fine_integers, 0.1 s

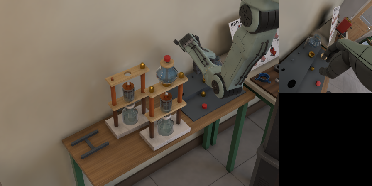R 499 -319 198, 1 0 -100, -17 -99 0, 31, tips 20 31 148, 31 81 150, 8 81 150, -14 48 80. Base. Camera -410 994 1509, 53 -51 -68, -71 -71 -2
49915,-31927,19820,-31266,2700,-105,3091,1982,3083,14843,3053,8081,15031,776,8088,14993,-1363,4828,7954,0,0,0

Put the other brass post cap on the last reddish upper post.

48967,-34118,18308,-31132,3925,30,3133,1978,3094,14843,3049,8083,15050,773,8094,14990,-1362,4828,7965,4,0,0
